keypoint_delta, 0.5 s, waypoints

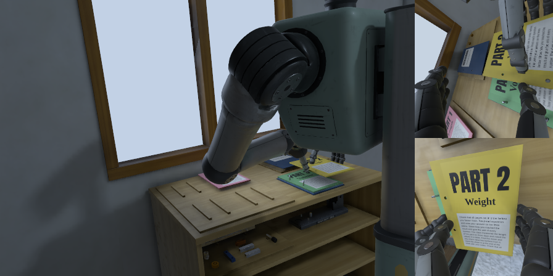R 441 420 1247, -21 97 -8, 89 23 40, 115, tips 0 -67 145, 23 66 146, 0 66 147, -23 66 147. L 316 380 1241, 16 55 82, 45 70 -55, 126, tips 0 75 145, 23 -74 147, 0 -74 147, -23 -74 147. Base. Camera 495, -2 22 98, 100 10 0

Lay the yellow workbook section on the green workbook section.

R449505477516504503489496494t500499500i500493501m500493502r500492501 L458509477505494507493497500t500501500 B500500500
